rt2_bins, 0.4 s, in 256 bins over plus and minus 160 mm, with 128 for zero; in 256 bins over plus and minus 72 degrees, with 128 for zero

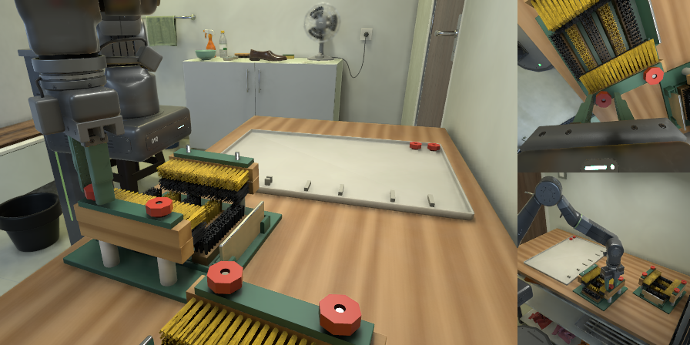R 378 -489 121, 0 0 -100, 89 -46 0, 38. Base. Camera 693 -799 301, -30 88 -38, 95 32 -1

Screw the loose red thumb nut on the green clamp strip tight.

0 128 128 128 127 128 189 168 128 128 128
